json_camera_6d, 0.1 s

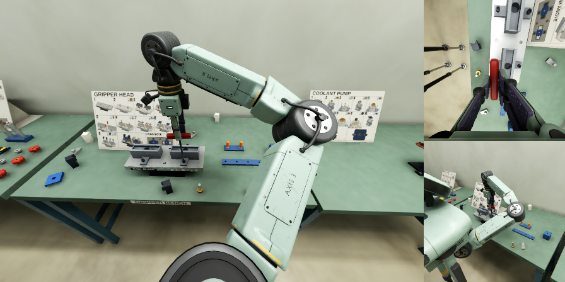R -114 -26 488, 0 76 66, -3 -65 76, 15. Base. Head 1 41. Camera 538, 0 -76 -65
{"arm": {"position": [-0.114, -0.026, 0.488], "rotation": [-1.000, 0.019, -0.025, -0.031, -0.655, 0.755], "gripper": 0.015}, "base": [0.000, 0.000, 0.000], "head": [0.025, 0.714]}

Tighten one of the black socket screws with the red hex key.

{"arm": {"position": [-0.115, -0.026, 0.488], "rotation": [-0.873, 0.318, -0.370, -0.488, -0.571, 0.659], "gripper": 0.000}, "base": [0.000, 0.000, 0.000], "head": [0.026, 0.714]}
